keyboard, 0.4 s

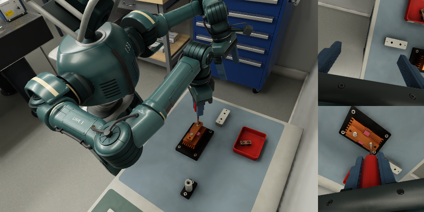R 58 544 476, 0 100 -1, -22 1 98, 24. L 195 528 646, 26 95 -19, -58 0 -82, 102. Base. Camera 704, -10 73 68, 99 13 0

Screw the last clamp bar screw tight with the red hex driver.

R> f1 e17 x24
